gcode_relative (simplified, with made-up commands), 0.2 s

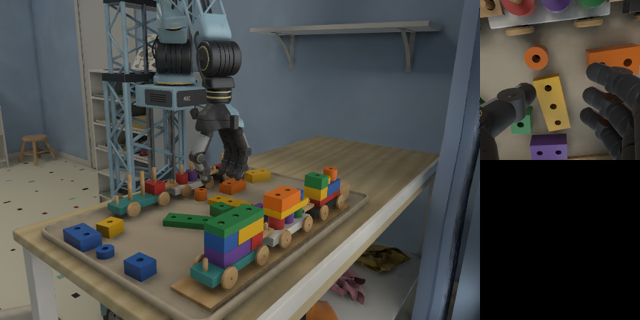R 549 -352 84, -1 2 -100, 21 98 2, 54, tips 0 -40 176, 30 38 178, 0 37 178, -30 38 178. Base. Camera 1096 -1063 357, -54 80 -26, 82 57 2

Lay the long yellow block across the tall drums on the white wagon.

G91 G1 X21.9 Y-12.5 Z-14.2 A0.0 B-0.1 C10.2 S55.1
